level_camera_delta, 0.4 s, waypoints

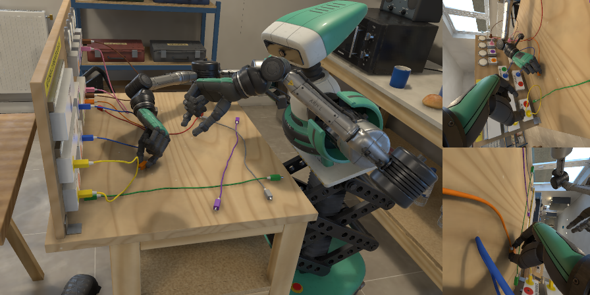R -151 555 863, -28 67 -69, 92 -1 -38, 3, tips 15 32 125, 16 57 126, 7 44 74, -10 40 66, -21 39 60. L -31 390 765, -58 71 -41, 58 0 -82, 18, tips 15 -23 124, 15 -70 125, 6 -43 74, -10 -40 66, -21 -39 59. Base. Camera 569, 4 50 87, 100 -9 0

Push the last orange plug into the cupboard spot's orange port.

R500499500500501500498t502518493i503482492m500500495r500500495l501501496 L500500500501501500499t500500500i500500500m500500500r500500499l500500500 B500500500
